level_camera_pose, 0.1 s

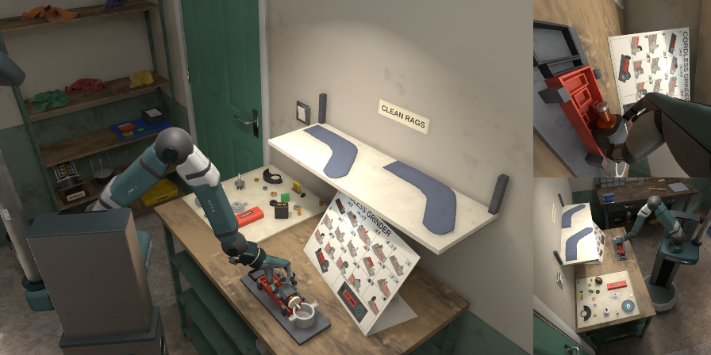R 38 1063 1009, 34 82 -47, 83 -2 56, 27, tips 17 18 124, 16 75 126, 6 45 63. Base. Camera 1139, -1 54 84, 100 2 0
R510766502534582453583498556027t500500500i500500500m500500500 B500500500

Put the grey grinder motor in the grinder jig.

R509766502534582453583498556012t501527493i502473493
